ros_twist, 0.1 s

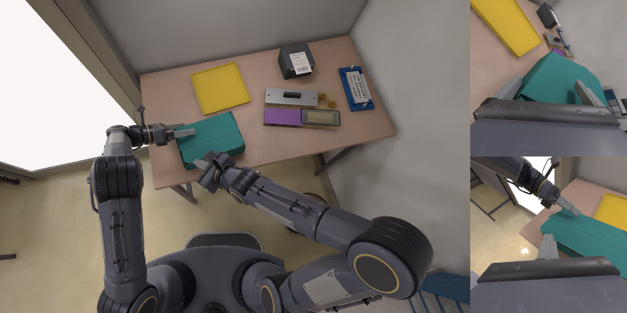R 430 38 172, 47 63 -62, 81 -59 0, 0. L 584 95 96, 29 -89 -35, -54 -45 72, 110. Base. Camera 215 -72 891, 31 -1 -95, -3 -100 0

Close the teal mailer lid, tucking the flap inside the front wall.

right_twist: {linear: {x: 0.036, y: 0.013, z: -0.118}, angular: {x: 0.00, y: 0.00, z: 0.00}}
right_gripper: {position: 0.000}
left_twist: {linear: {x: 0.001, y: 0.003, z: -0.001}, angular: {x: 0.00, y: 0.00, z: 0.00}}
left_gripper: {position: 0.110}
cmd_vel: {linear: {x: 0.000, y: 0.000}, angular: {z: 0.00}}
